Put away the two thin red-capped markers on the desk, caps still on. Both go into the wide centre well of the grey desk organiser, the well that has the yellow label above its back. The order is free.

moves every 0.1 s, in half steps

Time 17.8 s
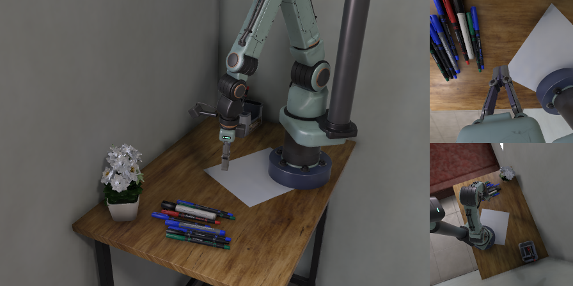C528 R505637482495599509515492598002e532528499

R506530418493514513500
R506536406492518517500
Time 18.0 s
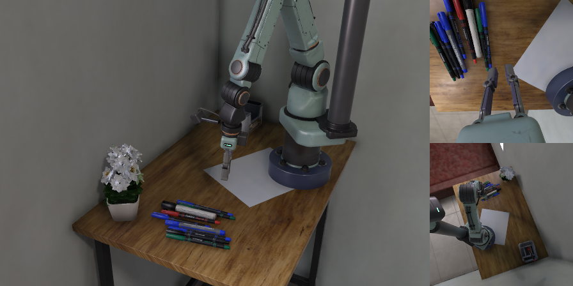C528 R506639476492599508519494598014e531529495

R506536409492518517500
R505534422493514513500
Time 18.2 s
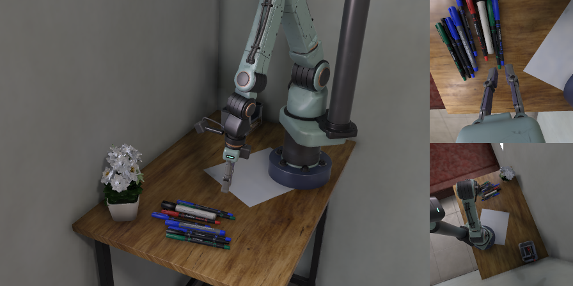C528 R506642468487599507525497597014e530532490

R504528440495508509500
R502518466
